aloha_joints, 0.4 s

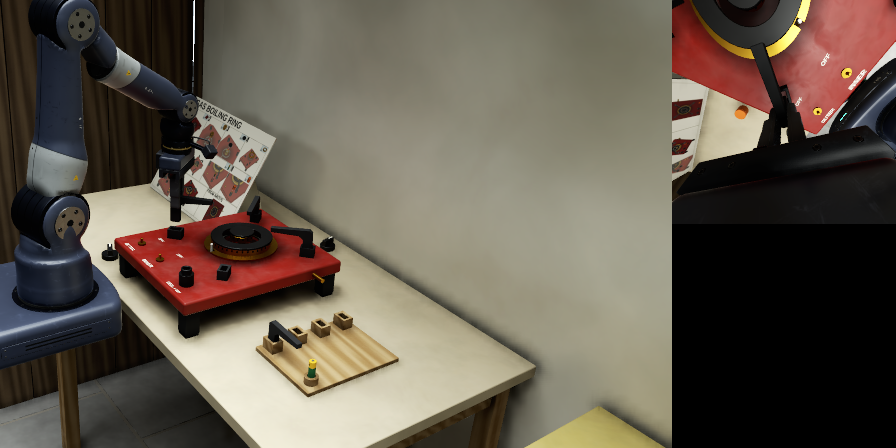R joints -15 13 109 0 59 61, 372 83 182, -1 -1 -100, -72 -69 1, 12. Torso joints 529. Base. Camera -394 -1350 870, 60 69 -41, 78 -62 9
[-0.259, 0.225, 1.894, -0.004, 1.029, 1.065, 0.11, 0.529, 0.000, 0.000, 0.000]

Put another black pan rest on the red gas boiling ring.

[-0.257, 0.242, 1.911, 0.006, 0.990, 1.053, 0.00, 0.529, 0.000, 0.000, 0.001]
